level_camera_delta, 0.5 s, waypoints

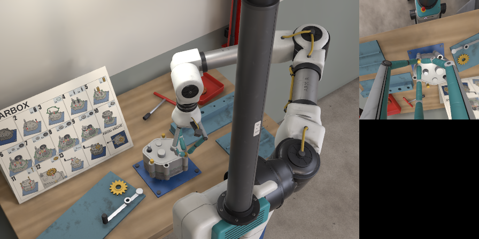R 29 1207 974, 0 100 0, -99 0 12, 13, tips 0 -12 198, 11 6 198, -11 6 198. Base. Camera 1342, 1 74 68, 100 -1 0

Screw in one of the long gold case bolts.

R500506500500492500503t500498502i501501501m499501501 B500500500
